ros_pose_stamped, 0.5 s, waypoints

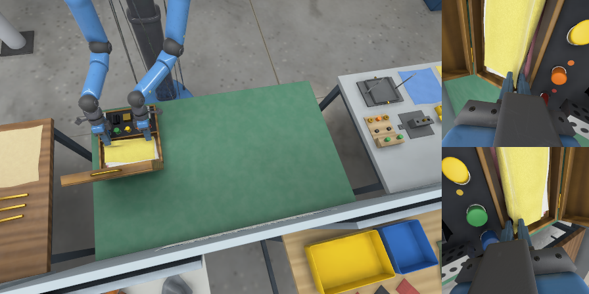R 530 -277 50, 47 1 -88, 88 1 47, 14. L 538 -78 46, 47 0 -88, -88 -1 -47, 14. Base. Camera 1038 120 1166, -32 13 -94, 20 98 7
right_pose: {position: {x: 0.5297, y: -0.2773, z: 0.0496}, orientation: {x: 0.681, y: 0.691, z: 0.174, w: 0.169}}
right_gripper: {position: 0.0141}
left_pose: {position: {x: 0.5380, y: -0.0779, z: 0.0457}, orientation: {x: -0.690, y: 0.682, z: -0.172, w: 0.170}}
left_gripper: {position: 0.0136}
base: {forward: 0.0000, left: 0.0000, turn_left: 0.000}

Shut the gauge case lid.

right_pose: {position: {x: 0.5048, y: -0.2783, z: 0.1212}, orientation: {x: 0.691, y: 0.698, z: 0.135, w: 0.133}}
left_pose: {position: {x: 0.5036, y: -0.0794, z: 0.1210}, orientation: {x: -0.695, y: 0.694, z: -0.133, w: 0.135}}
base: {forward: 0.0000, left: -0.0001, turn_left: 0.000}
